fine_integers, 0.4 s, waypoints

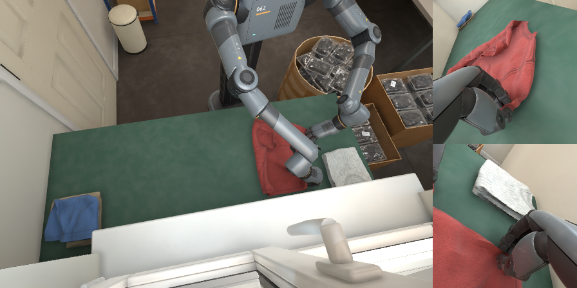R 712 -22 18, 3 -1 -100, 41 91 1, 0, tips 17 39 121, 24 54 122, 6 57 123, -13 56 121. L 541 100 16, 0 -1 -100, 5 100 -1, 0, tips 18 -44 119, 25 -59 123, 6 -58 122, -14 -59 121. Base. Camera 797 -480 974, -35 13 -93, 33 94 1
71223,-2184,1753,6461,30386,-10,4,1720,3882,12087,2416,5387,12216,560,5686,12265,-1343,5648,12064,54069,9993,1551,825,31390,-86,0,1789,-4372,11916,2465,-5929,12302,560,-5849,12243,-1363,-5894,12132,0,0,0

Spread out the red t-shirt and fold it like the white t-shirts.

71236,-2043,1484,6476,30370,74,0,1778,3915,12132,2421,5354,12279,560,5578,12351,-1330,5253,12060,54161,10237,1235,776,31404,29,0,1800,-4555,11941,2418,-5260,12168,560,-5627,12310,-1355,-5508,12138,1,0,-1
